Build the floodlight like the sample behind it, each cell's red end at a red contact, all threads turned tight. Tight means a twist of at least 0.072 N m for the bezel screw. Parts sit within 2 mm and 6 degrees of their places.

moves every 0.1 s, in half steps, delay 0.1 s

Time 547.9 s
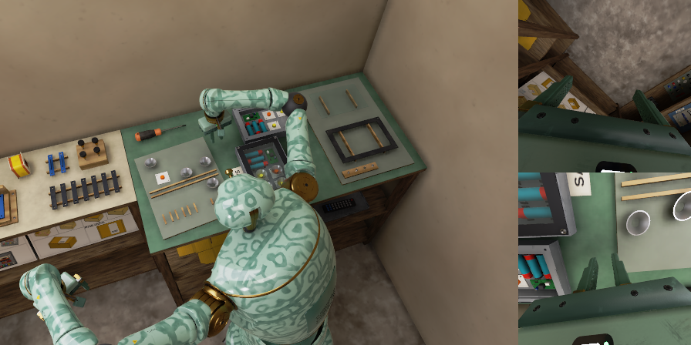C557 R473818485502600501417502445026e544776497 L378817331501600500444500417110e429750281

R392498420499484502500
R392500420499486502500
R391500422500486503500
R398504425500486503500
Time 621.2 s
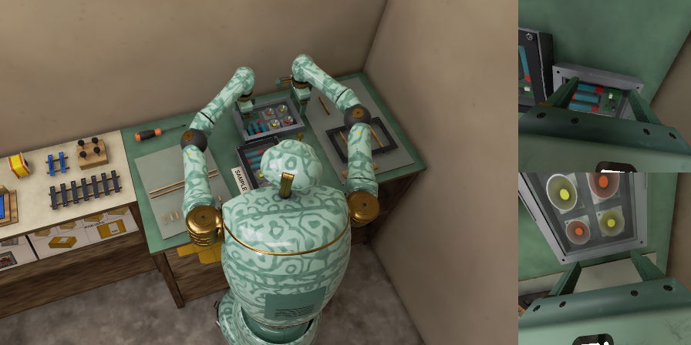C557 R555821534504600501466501594090e598768476 L499821516498600499467500595090e460785459

R474500491485496503500 L509500489489494491500
R479504490486498501500 L512504495489496491500
R484508491 L514508499494498492500
R484508491 L514508499
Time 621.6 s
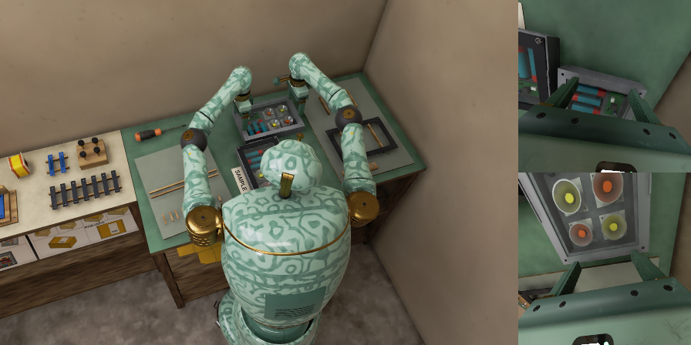C557 R554821534506600493464509593090e590770477 L498822514500600492465508593090e461784459

R484504491 L514504499
R481502491 L513500500
R477500490 L507500504
R475500489 L503500505
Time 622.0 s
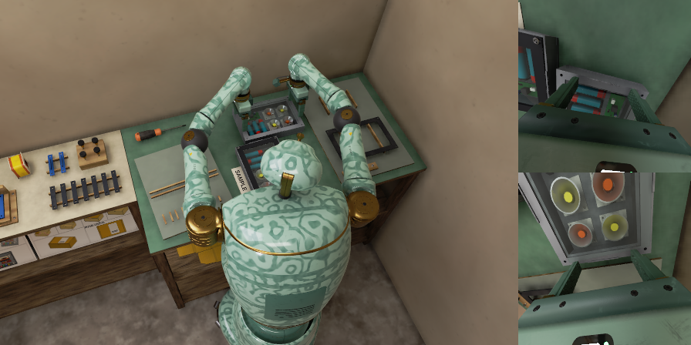C557 R554823534507599492464510593090e590771477 L498823514501600491466509594090e461785459

R477502490
R479506490
R480504496
R479502497
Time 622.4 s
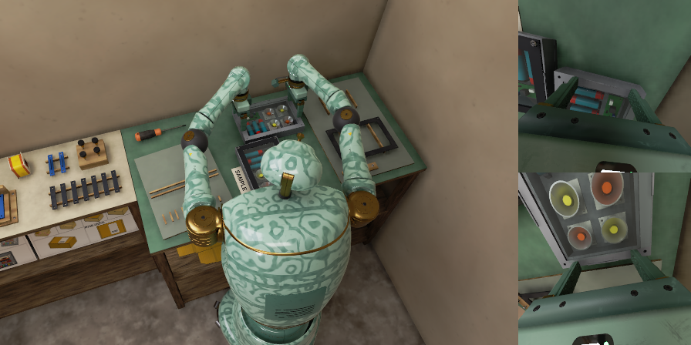C557 R553823534507600493465509593090e589771477 L497823514501600490466509594091e461786459

R479502497
hold
hold
hold
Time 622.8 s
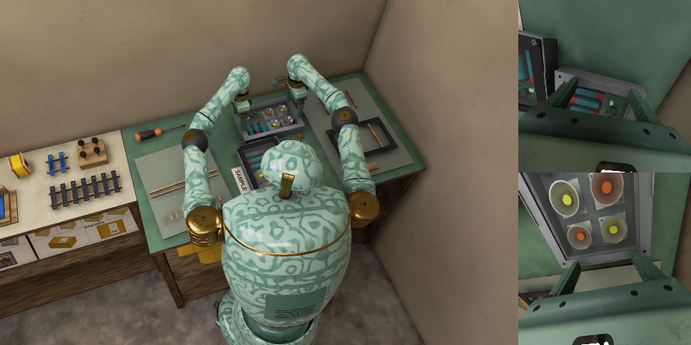C557 R553823534507600493464509593090e588771477 L497823514501600490466510593091e461785459

R482506493503500508500 L514502499508498497500
R484508491509500511500 L515506497516498500500
R485508490509500511500 L517504496516498500500
R485504490505500510500 L514500496511500496500
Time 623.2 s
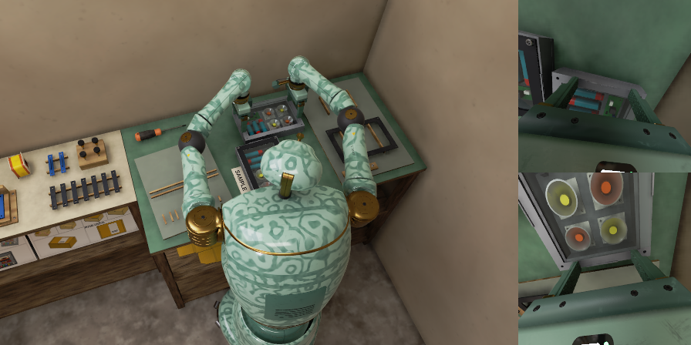C557 R553824534504600498464503593090e593770477 L497824514499600497465503594091e458787459

R494500492502500507500 L505498494507500495500
R503496497 L497494492
R506490500 L495488493
R501484498 L498484499
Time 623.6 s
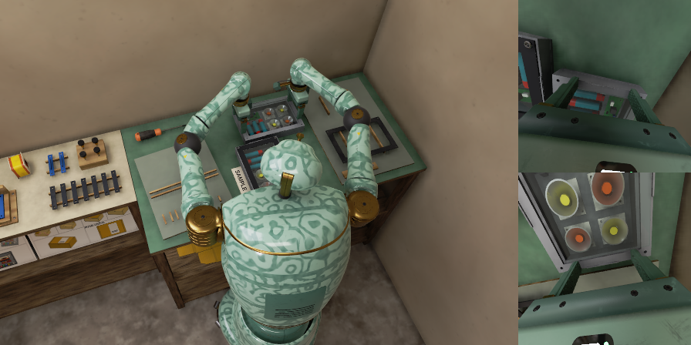C557 R553825534502600501463500593090e598770477 L497824513500600500465500594090e455788458

R482484493 L516486503
R468490488 L532492509
R464500487 L538498511
R468504488 L533504510
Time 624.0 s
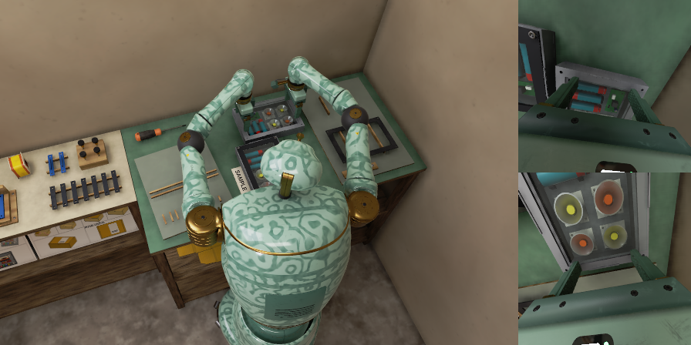C557 R549822532501600500464500593090e596769477 L501822515501600500465500594090e458786459

R481508491 L520508504
R493510496 L507510501
R498510499 L501508498
R500506500 L501506498
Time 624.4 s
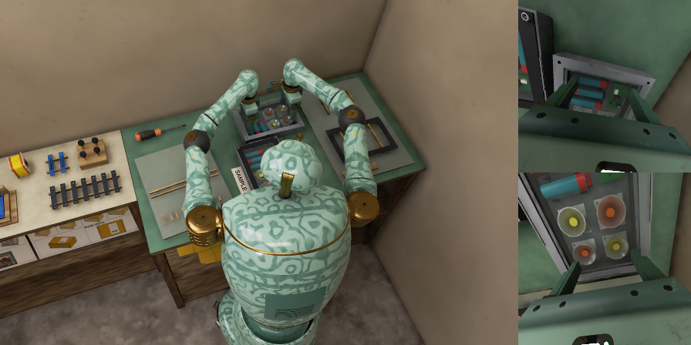C557 R546824531501600500464500593090e594769477 L505824516500600500465500594090e463787459

hold
R501506498 L500506500
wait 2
L500504500
R501504498
hold
R503504497
R501508496 L500506500
R501510498 L500510500
